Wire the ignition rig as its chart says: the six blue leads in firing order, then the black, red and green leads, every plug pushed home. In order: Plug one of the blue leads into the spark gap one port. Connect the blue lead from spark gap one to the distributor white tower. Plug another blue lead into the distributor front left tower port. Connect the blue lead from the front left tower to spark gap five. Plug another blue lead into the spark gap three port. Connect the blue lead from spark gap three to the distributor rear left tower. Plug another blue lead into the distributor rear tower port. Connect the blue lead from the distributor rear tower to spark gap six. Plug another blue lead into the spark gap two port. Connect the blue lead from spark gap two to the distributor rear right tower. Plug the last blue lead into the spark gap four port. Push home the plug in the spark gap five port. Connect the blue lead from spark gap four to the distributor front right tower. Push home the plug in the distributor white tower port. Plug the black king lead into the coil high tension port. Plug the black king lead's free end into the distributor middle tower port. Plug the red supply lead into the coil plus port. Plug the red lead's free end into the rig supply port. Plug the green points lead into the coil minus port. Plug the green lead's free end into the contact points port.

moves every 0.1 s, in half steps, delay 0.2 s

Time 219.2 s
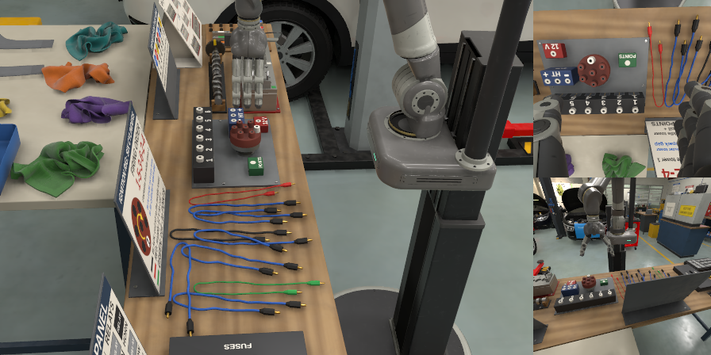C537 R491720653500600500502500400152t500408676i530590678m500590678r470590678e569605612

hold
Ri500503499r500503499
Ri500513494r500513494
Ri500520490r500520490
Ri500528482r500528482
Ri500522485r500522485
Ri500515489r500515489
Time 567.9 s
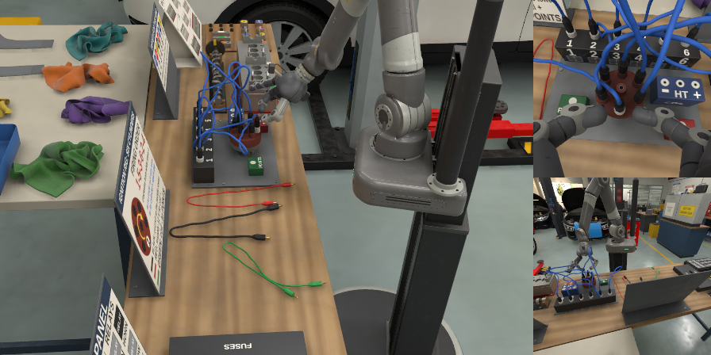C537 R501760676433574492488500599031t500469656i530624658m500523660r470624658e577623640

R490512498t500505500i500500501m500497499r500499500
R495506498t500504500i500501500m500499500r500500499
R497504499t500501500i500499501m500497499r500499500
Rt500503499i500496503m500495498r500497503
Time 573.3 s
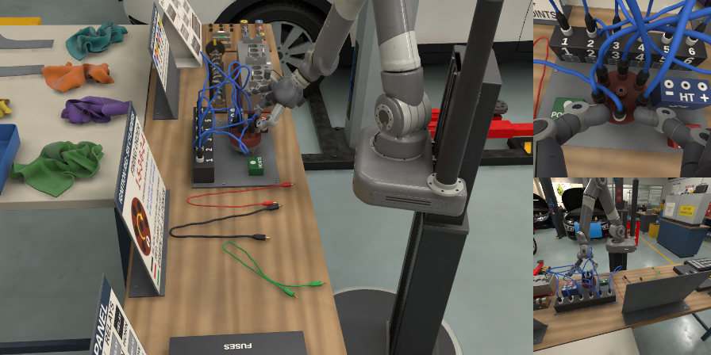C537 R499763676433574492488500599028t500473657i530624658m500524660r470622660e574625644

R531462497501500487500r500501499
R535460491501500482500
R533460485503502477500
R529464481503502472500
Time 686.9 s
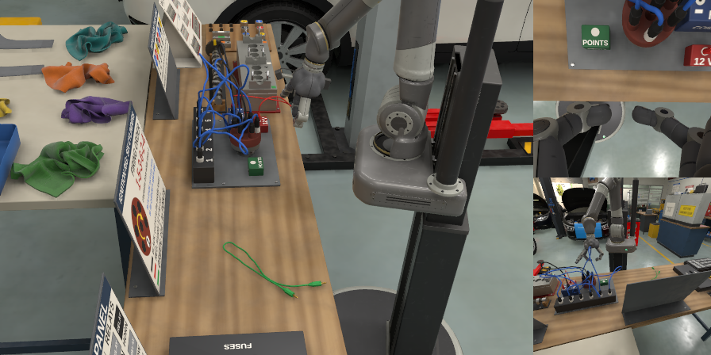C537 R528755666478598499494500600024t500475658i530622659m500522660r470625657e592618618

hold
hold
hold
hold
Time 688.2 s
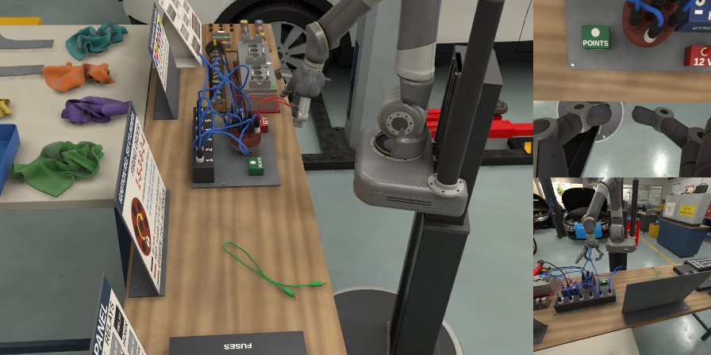C537 R527755666478598499494500600024t500475658i530622659m500522660r470625657e593618618

R482500504 B491500500
R479500503 B489500500
R477500504 B488500500
R476500504 B487500500
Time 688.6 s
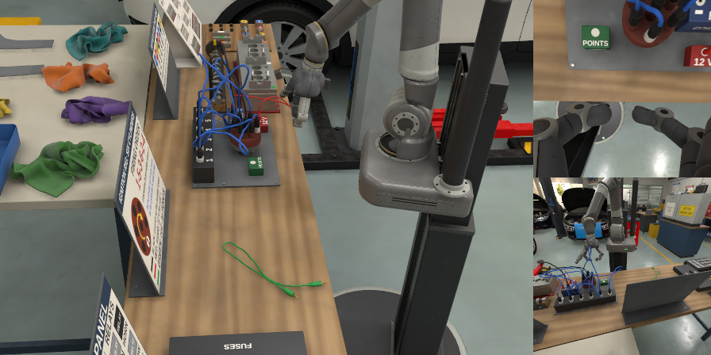C537 R527755666478598499494500600024t500475658i530622659m500522660r470625657e593618618

R473500503 B486500500
R471500504 B485500500
R471498504 B485500500
R469498505 B484500500
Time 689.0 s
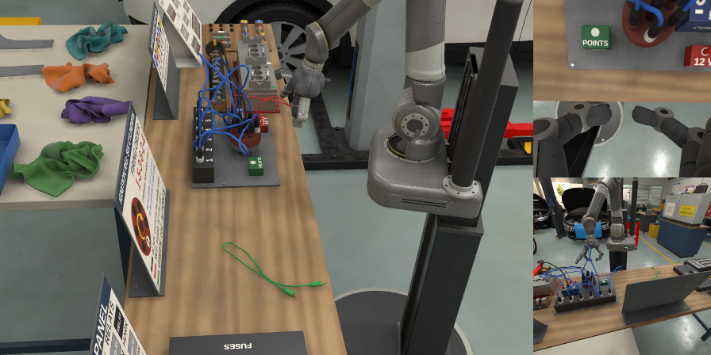C537 R527755666478598499494500600024t500475658i530622659m500522660r470625657e594618618

R468500506 B484500500
R468500508 B484500500
R469500505 B484500500
R469500505 B484500500
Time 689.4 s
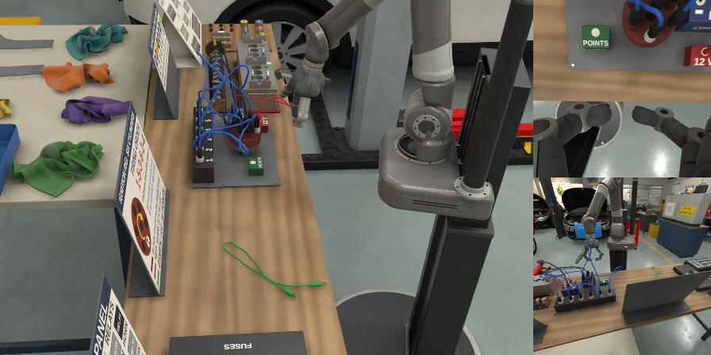C537 R527755666478598499494500600024t500475658i530622659m500522660r470625657e595619618

R471500504 B484500500
R469500505 B484500500
R471500504 B485500500
R474500505 B487500500
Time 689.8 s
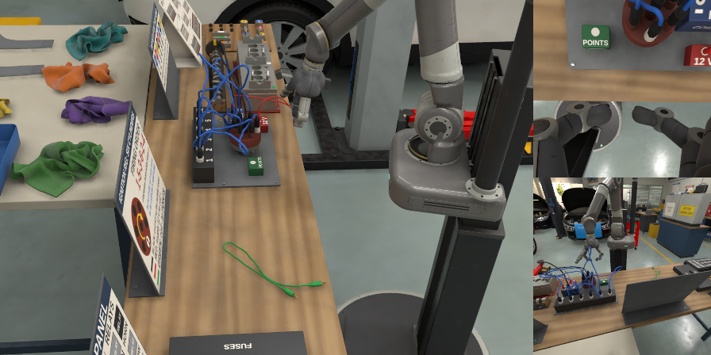C537 R528755666478598499494500600024t500475658i530622659m500522660r470625657e596620618

R476500504 B488500500
R477500504 B488500500
R479500503 B489500500
R484498503 B491500500
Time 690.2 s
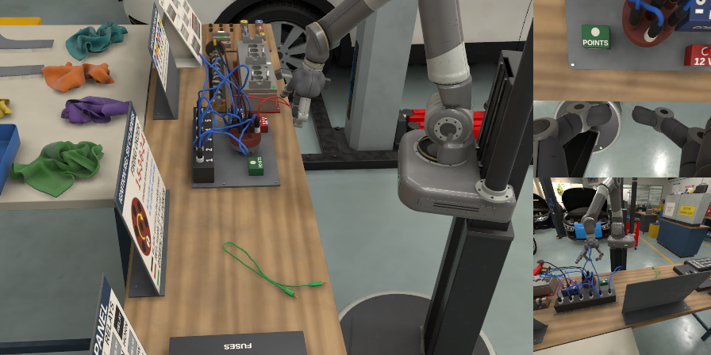C537 R528755666478598499494500600024t500475658i530622659m500522660r470625657e598622618

R486500502 B493500500
R488500503 B494500500
R492500501 B495500500
R496500500
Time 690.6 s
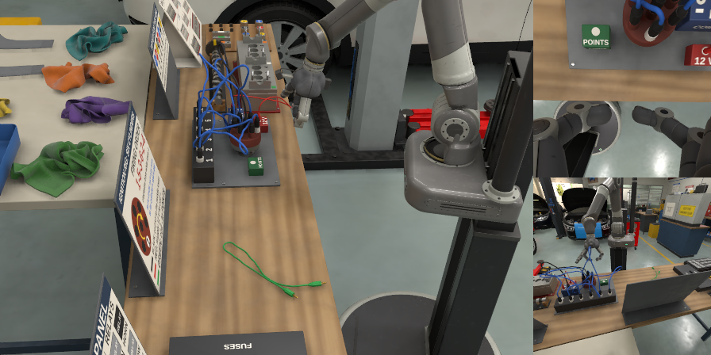C537 R528755666478598499494500600024t500475658i530622659m500522660r470625657e599622618

hold
R498500501
hold
hold
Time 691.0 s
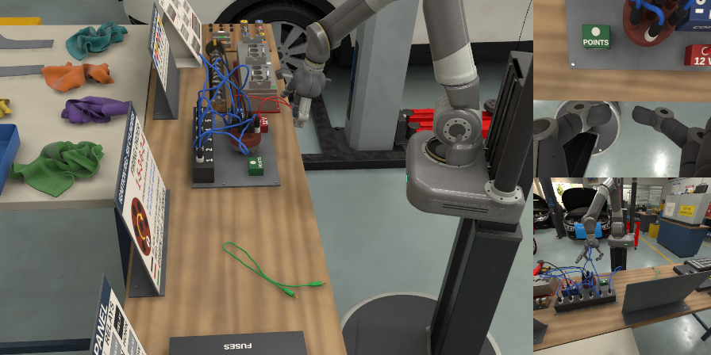C537 R528755666478598499494500600024t500475658i530622659m500522660r470625657e599623618

R500500500
hold
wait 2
R500494500
R500484500e500484500
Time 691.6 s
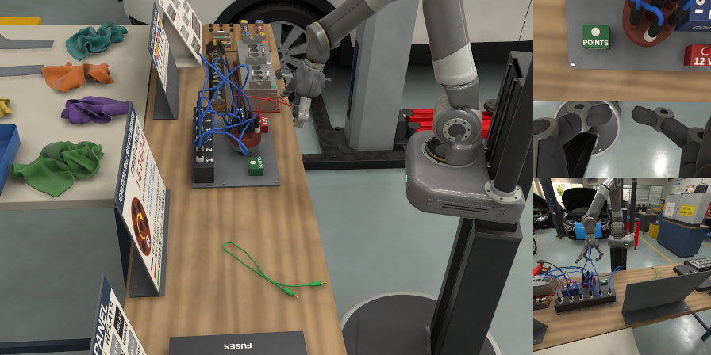C537 R528755666478598499494500600024t500475658i530622659m500522660r470625657e599623618

R500470500e498468501
R500460500e500458500
R500452500e505458498
R500450500e505458498
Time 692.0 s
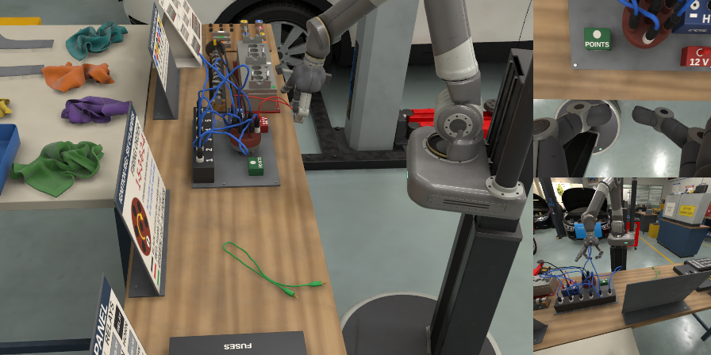C537 R528750666478598499494500600024t500475658i530622659m500522660r470625657e600619618

R500456500e502460499
R500460500e500460500
R500460500e500460500
R500460500e500460500
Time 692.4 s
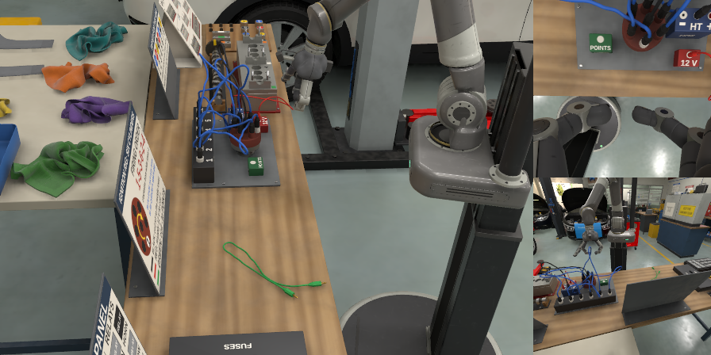C537 R528740666478598499494500600024t500475658i530622659m500522660r470625657e601610617

R500462500e498460501
R500460500e500460500
R500462500e498460501
R500460500e498460501
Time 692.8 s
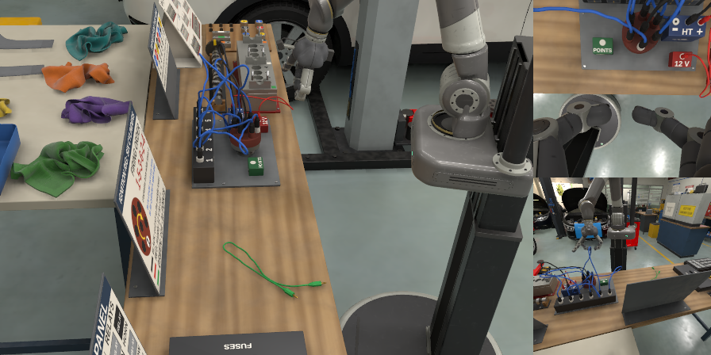C537 R528731666478598499494500600024t500475658i530622659m500522660r470625657e601601617

R500460500e500460500
R500462500e500462500
R500462500e500462500
R500464500e498462501
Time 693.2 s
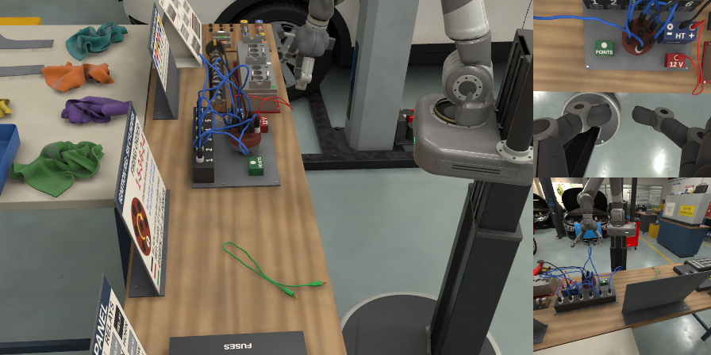C537 R528722666478598499494500600024t500475658i530622659m500522660r470625657e600592617

R500472500e493462503
R500484500e493474503
hold
hold
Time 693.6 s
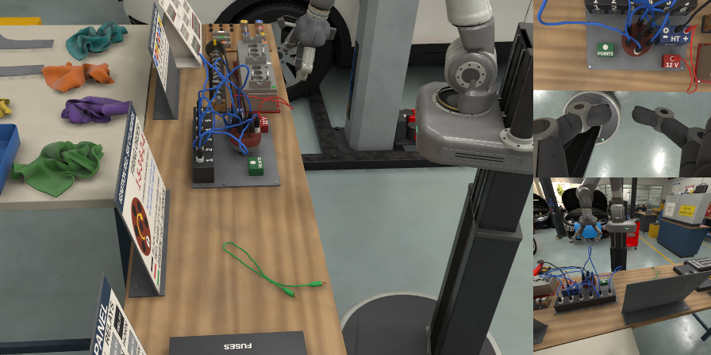C537 R528715666478598499494500600024t500475658i530622659m500522660r470625657e600584618

hold
hold
hold
R501506487t500498500m500502500
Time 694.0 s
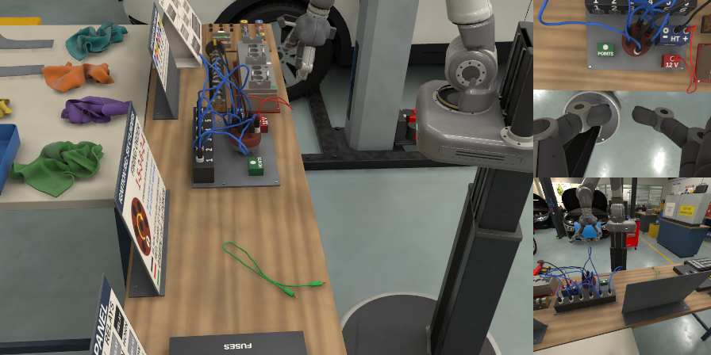C537 R528715666478598499494500600024t500475658i530622659m500522660r470625657e599583618

R504512470501498497500
R506524445501498493500
R506534421502498490500
R506542405504498489500
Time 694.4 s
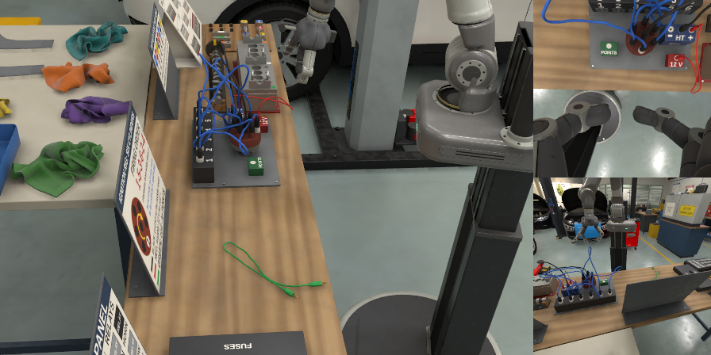C537 R528717661479598499493499600027t500474658i530622659m500524660r470625657e600583617

R508544400504496489500
R510546399502496490500
R508546400502496490500
R507546398504496489500
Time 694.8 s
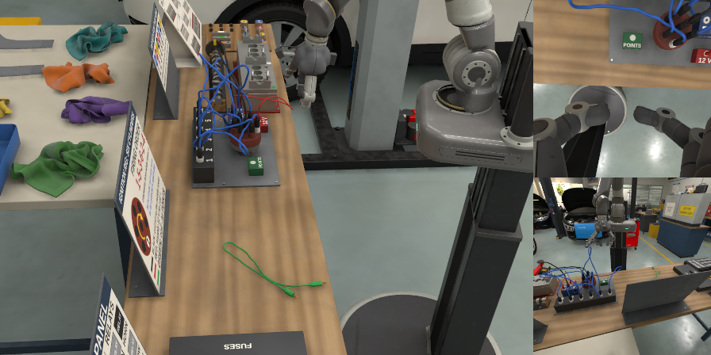C537 R530727640487599501491498600028t500473658i530622659m500524660r470625657e597583611

R507546398503498488500
R509546397501498488500
R507546398502496490500
R508544400502496490500
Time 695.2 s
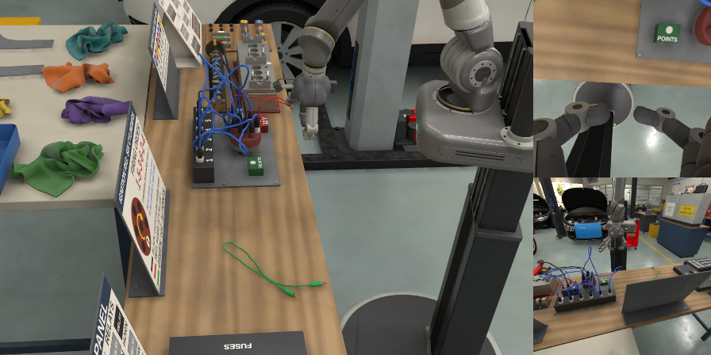C537 R532737618496600504489496599028t500473658i530622659m500524660r470625657e590586602

R508544400502496490500
R509546397502498490500
R507546398502498490500
R509546402502496490500
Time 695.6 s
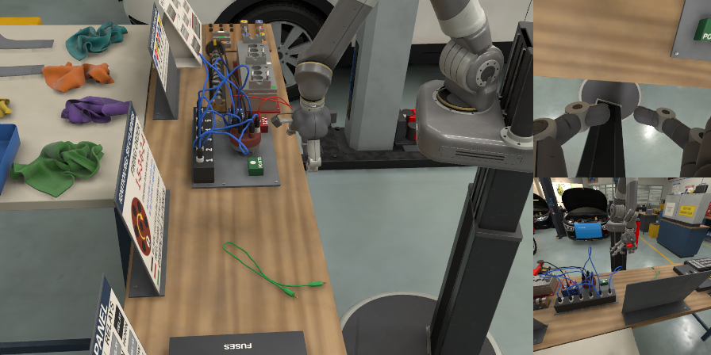C537 R534747596503600506486494599028t500473658i530622659m500524660r470625657e582592589

R508544405502496490500
R508542411503498492500
R507540418501498493500
R507540422502498495500
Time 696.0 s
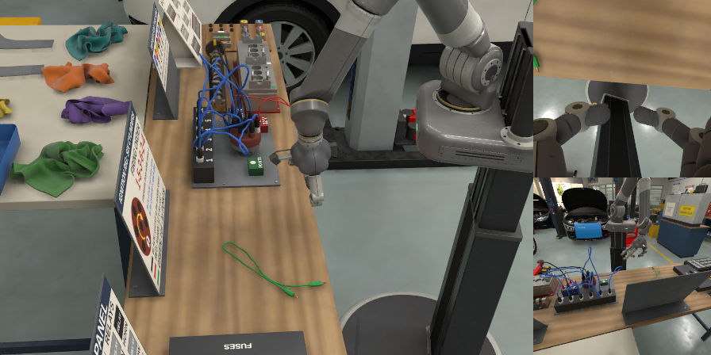C537 R536757574511599510484492598028t500473658i530622659m500524660r470625657e575601573

R505538428502500495500
R505538428502498495500
R507538427500498496500
R507538427500498496500
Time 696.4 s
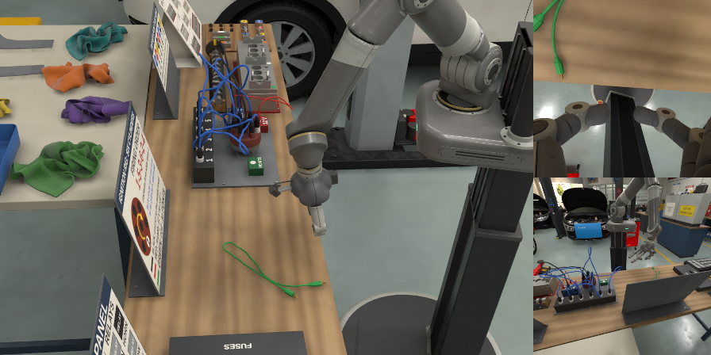C537 R538766557516598512483491598028t500473658i530622659m500524660r470625657e572610561

R506538430502498495500
R505536432
R505532438501500497500
R504522454501500497500
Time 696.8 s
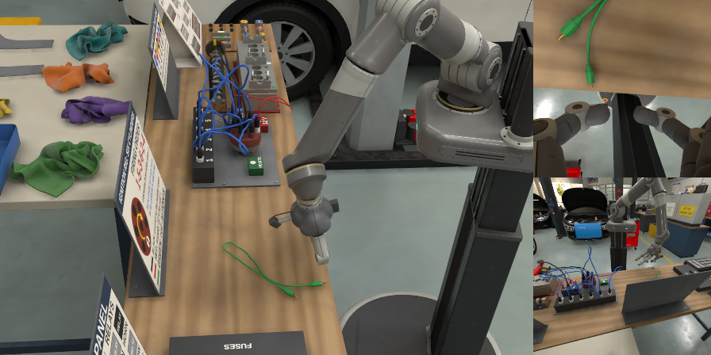C537 R539775542520597514481489598028t500473658i530622659m500524660r470625657e571620550

R503514472
R501506488
R501502497
hold
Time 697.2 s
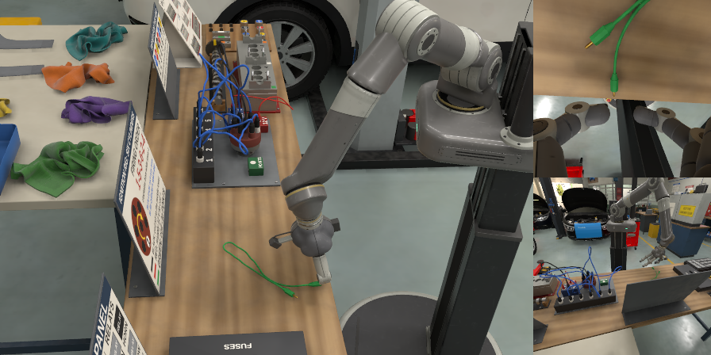C537 R540779533521597515480489597028t500473658i530622659m500524660r470625657e571628544

R500500500499500498500
hold
hold
R497512499
R494526496
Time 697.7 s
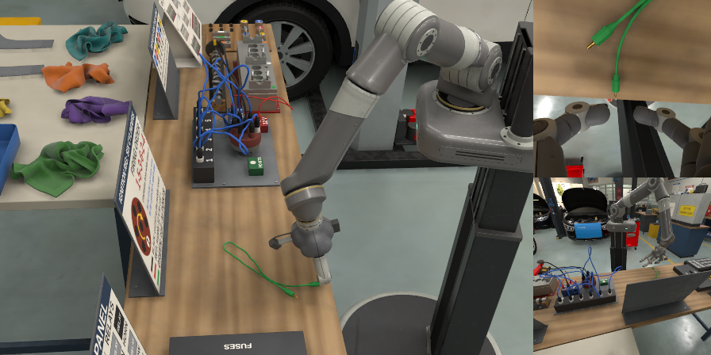C537 R540780532522596515480489597028t500473658i530622659m500524660r470625657e571628544

R491538495500502500500
R491544495
R497540499
R500530500500500500500
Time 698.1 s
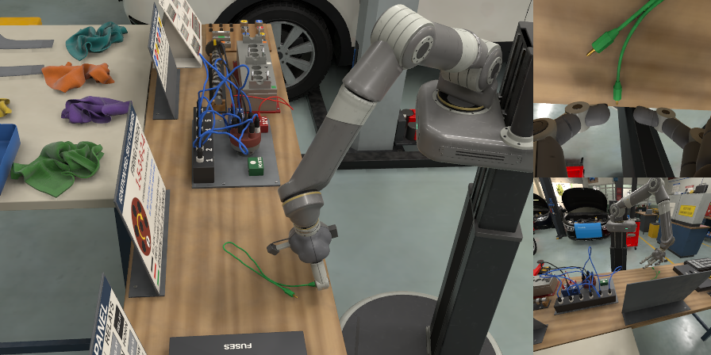C537 R539785532522596515481489598028t500473658i530622659m500524660r470625657e569633542

R501518502
R498510501
hold
hold
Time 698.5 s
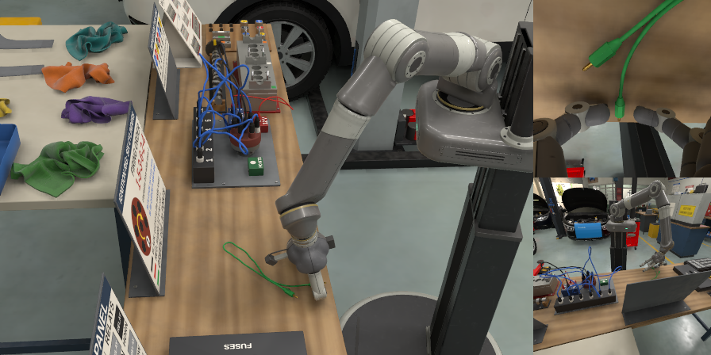C537 R538792531522596515481489598028t500473658i530622659m500524660r470625657e567639541

hold
Rt500506500i500502498m500495500
hold
Rm500495500
Rt500504500m500495500
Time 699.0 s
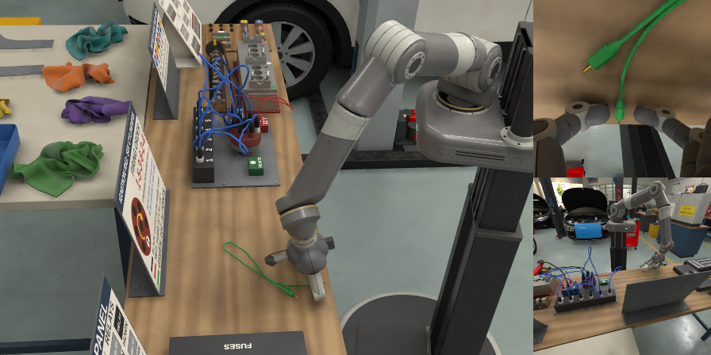C537 R538792531522596515481489598027t500474658i530622659m500524660r470625657e566639541

Rm500495500
Rt500503500m500495500
Rt500503500m500495500
Rt500504500m500495500
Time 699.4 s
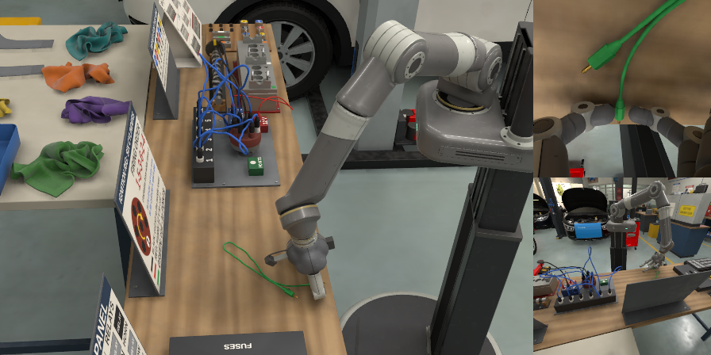C537 R538792531522596515481489598015t500479658i530621660m500517660r470625657e566639541

Rt500504500m500495500
Rt500499500m500495500
Rt500502498m500496497r500499501
Ri500501499m500495497r500497503
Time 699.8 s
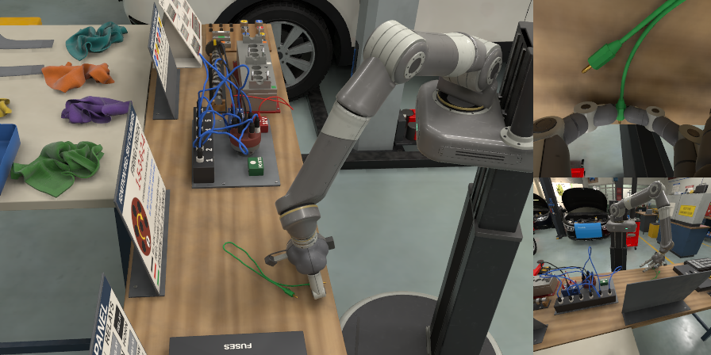C537 R538792531522596515481489598007t500482659i530621660m500512660r470625657e566639541

R500498500t500505498m500495497r500495504
R500494500i500499500r500494505
R500488500t500505498m500494497r500494505
R502480499i500500499m500493497r500495504
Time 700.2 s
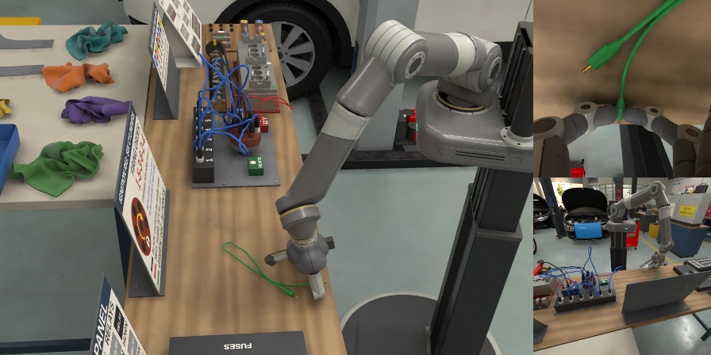C537 R538792531522596515481489598005t500482658i530620661m500511660r470622659e566639541

R502478499t500505497i500502498m500492496r500496503
R500476500t500506497i500503498m500491496r500496503
R500482500i500503498m500490495r500496503
Rt500507496i500501499m500490494r500493505
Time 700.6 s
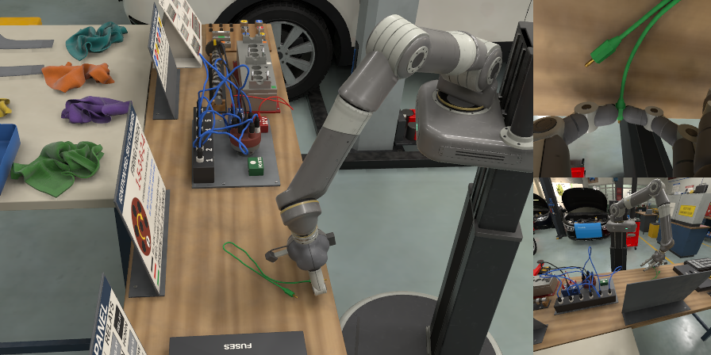C537 R538788531522596515481489598005t500483658i530614666m500511660r470616664e568636542

Rt500508496i500498502m500489494r500492505
Ri500495503m500488493r500492505
Ri500494504r500492505
R497496508t500509495m500487493r500492504
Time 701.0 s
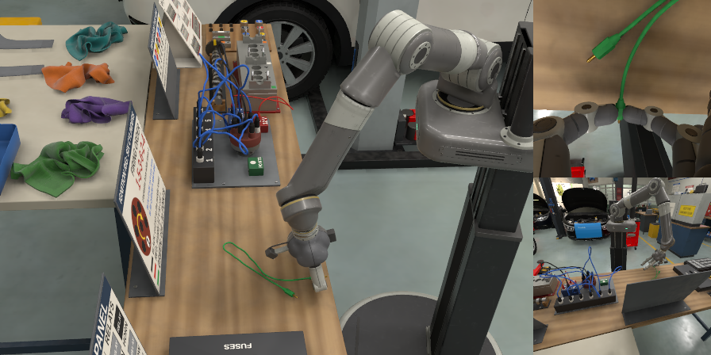C537 R538786531522596515481489598005t500483658i530615665m500511661r470609669e568634542

R493492523497498503500
R483488545495498509500i500503498r500495502
R475482571493496514500r500495502
R468476591490496517500t500510494m500485491
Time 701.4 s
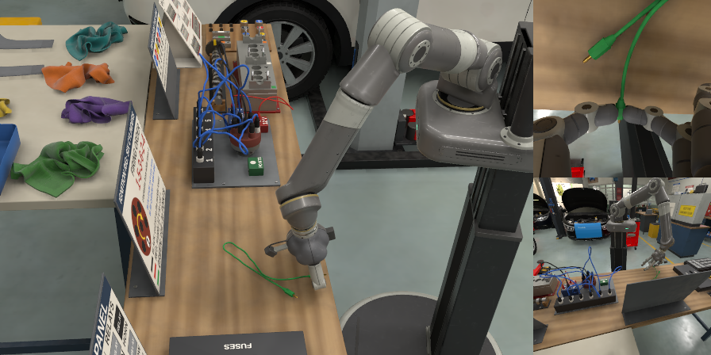C537 R537785533521597514481490598005t500483659i530604673m500511661r470600674e568633543

R465474599488494518500t500512493m500483489
R466474596489496520500m500482488
R469478588491496524500t500513493i500504497m500481488r500501500
R475482577491498528500t500513492i500505497m500480487r500503499
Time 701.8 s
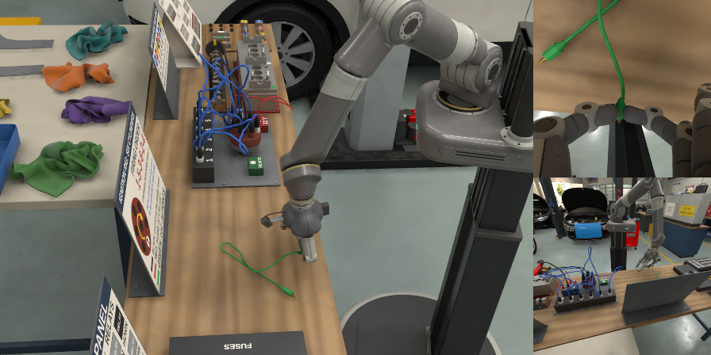C537 R530781551509599508478494597005t500483659i530605672m500511661r470595676e565622556

R482488567491498533500t500514492r500504498
R486490561490498535500t500514491i500506496m500479486
R487492559490500537500i500504497m500478485
R486492557490500537500t500515491m500477485e473500587
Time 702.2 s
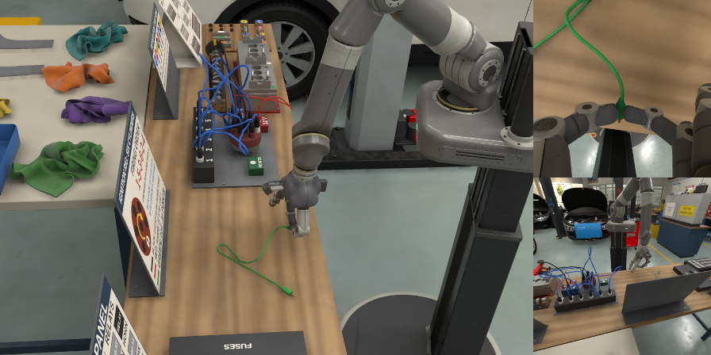C537 R524777568488599500477497597004t500483659i530607671m500511661r470598675e561614573

R488494556489500538500e468512585
R487494554489500538500t500516490i500502498m500476484r500499501
R487494554489500538500
R485496555489500538500t500516489i500503498m500475482r500497501
